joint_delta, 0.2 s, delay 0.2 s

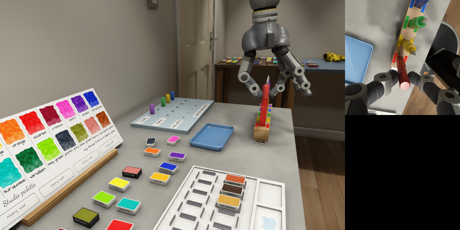R joints -89 30 -48 136 29 41 124, 306 234 138, -6 -8 -100, -58 -81 10, 13, tips 0 -18 175, 30 94 176, 0 18 178, -30 95 176. Torso joints 829. Base. Camera -135 738 302, 84 -42 -34, -46 -89 -4

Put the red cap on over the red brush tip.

R470473466507471511524512t500493500i500516492m500505500r500515491 B500500500
